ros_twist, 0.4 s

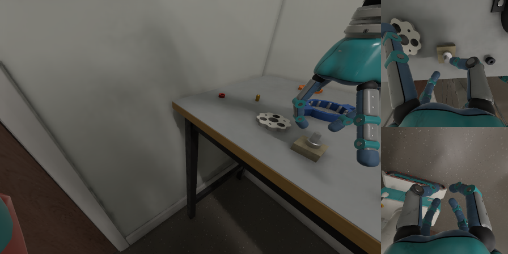R -154 -410 451, -2 0 -100, -89 45 1, 30, tips 0 -22 123, 21 0 123, 0 22 123, -21 0 123. L 444 -21 884, 0 1 -100, 35 -94 -1, 31, tips 0 22 123, 95 0 110, 0 -22 123, -96 0 109. Base. Head 34 34. Camera 150 50 1016, 68 47 -57, 56 -83 0

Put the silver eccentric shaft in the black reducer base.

right_twist: {linear: {x: 0.000, y: 0.000, z: 0.000}, angular: {x: 0.00, y: 0.00, z: 0.00}}
right_gripper: {position: 0.030}
right_thumb: {thumb_x: 0.000, thumb_y: 0.000, thumb_z: 0.000}
right_index: {index_x: 0.000, index_y: 0.000, index_z: 0.000}
right_middle: {middle_x: 0.000, middle_y: 0.000, middle_z: 0.000}
right_ring: {ring_x: 0.000, ring_y: 0.000, ring_z: 0.000}
left_twist: {linear: {x: 0.002, y: -0.005, z: -0.007}, angular: {x: 0.00, y: 0.00, z: -0.01}}
left_gripper: {position: 0.031}
left_thumb: {thumb_x: 0.000, thumb_y: 0.000, thumb_z: 0.000}
left_index: {index_x: 0.000, index_y: 0.000, index_z: 0.000}
left_middle: {middle_x: 0.000, middle_y: 0.000, middle_z: 0.000}
left_ring: {ring_x: 0.000, ring_y: 0.000, ring_z: 0.000}
cmd_vel: {linear: {x: 0.000, y: 0.000}, angular: {z: 0.000}}
head: {pan: 0.00, tilt: 0.00}
